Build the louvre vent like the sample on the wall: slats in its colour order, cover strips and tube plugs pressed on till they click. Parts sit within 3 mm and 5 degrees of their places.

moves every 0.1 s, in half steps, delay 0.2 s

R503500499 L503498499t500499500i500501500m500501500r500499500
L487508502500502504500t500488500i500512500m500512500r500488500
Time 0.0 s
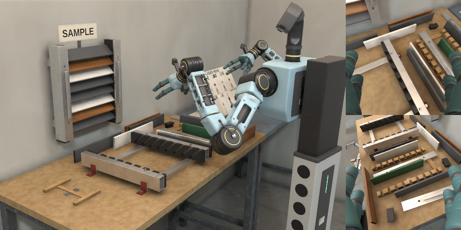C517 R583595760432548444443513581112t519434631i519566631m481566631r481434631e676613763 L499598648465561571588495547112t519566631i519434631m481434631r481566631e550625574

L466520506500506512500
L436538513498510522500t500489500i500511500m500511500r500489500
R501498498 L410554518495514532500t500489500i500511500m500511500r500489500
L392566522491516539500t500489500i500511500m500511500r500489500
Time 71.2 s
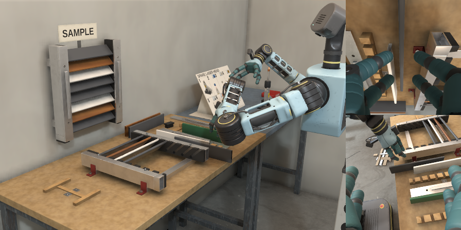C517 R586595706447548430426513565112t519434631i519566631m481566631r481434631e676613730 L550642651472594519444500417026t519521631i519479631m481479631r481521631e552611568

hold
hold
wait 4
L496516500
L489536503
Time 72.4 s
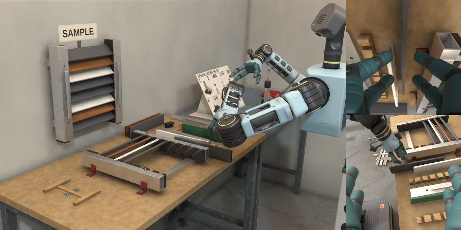C517 R586595706447548430426513565112t519434631i519566631m481566631r481434631e676613730 L548650652472594519444500417026t519521631i519479631m481479631r481521631e553614567

L495556501
L498548499
L499540497
L501534498
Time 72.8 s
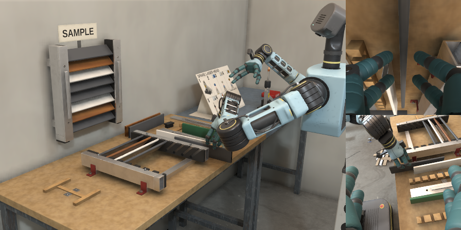C517 R586595706447548430426513565112t519434631i519566631m481566631r481434631e676613730 L547659653472594519444500417026t519521631i519479631m481479631r481521631e554617567

L501522498
hold
hold
Lt500495500i500504500m500504500r500495500
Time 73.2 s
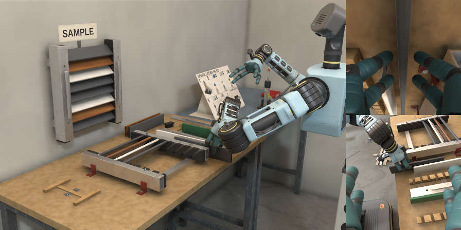C517 R586595706447548430426513565112t519434631i519566631m481566631r481434631e676613730 L547664653472594519444500417026t519521631i519479631m481479631r481521631e555618566

hold
Li500504500m500504500
Lt500495500i500504500m500504500r500495500
Lt500495500i500504500m500504500r500495500
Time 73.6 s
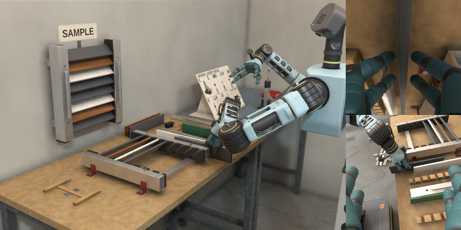C517 R586595706447548430426513565112t519434631i519566631m481566631r481434631e676613730 L547664653472594519444500417018t519516631i519482631m481483631r481517631e555618566

Li500504500m500504500
Lt500495500i500504500m500504500r500495500
Lt500495500i500504500m500504500r500495500
Lt500501500i500504500m500502500r500495500
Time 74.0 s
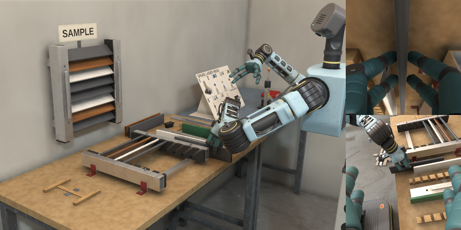C517 R586595706447548430426513565112t519434631i519566631m481566631r481434631e676613730 L547664653472594519444500417009t519511631i519487631m481487631r481512631e555618566

Lt500496498i500506498m500506498r500494498
Lt500489494i500518491m500518491r500483491
Lt500481490i500527484m500528484r500473483
Lt500480489i500529482m500530482r500471481
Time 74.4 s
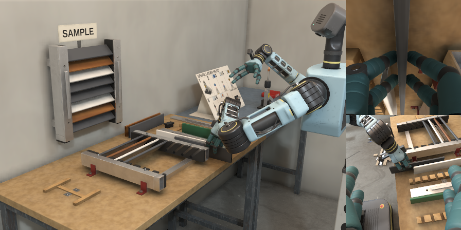C517 R586595706447548430426513565112t519434631i519566631m481566631r481434631e676613730 L547664653472594519444500417006t519510631i519488631m481488631r481510631e555618566

Lt500481490r500472482
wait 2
L501472498
L501442498
L501404498
L499380497502498501500e476456516
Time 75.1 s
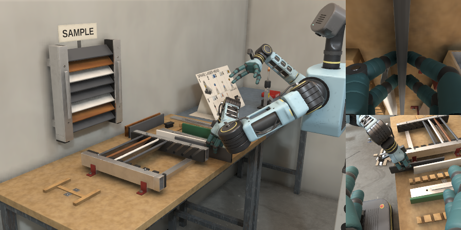C517 R586595706447548430426513565112t519434631i519566631m481566631r481434631e676613730 L547662653472594519444500417004t519509630i519489630m481489630r481509630e555617566

L492370493505492503500
L485378486510482503500
L475406480516472505500
L466434475520464505500
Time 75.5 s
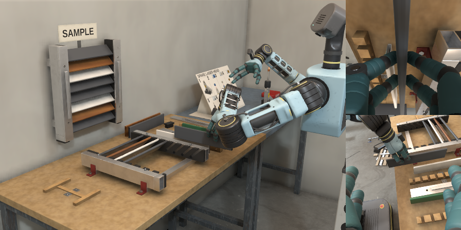C517 R586595706447548430426513565112t519434631i519566631m481566631r481434631e676613730 L546645653471594520446501416004t519509630i519489630m481489630r481509630e551611568

L460456469522458506500
L457468470524456507500
L457472470525456508500
L457474470525456508500
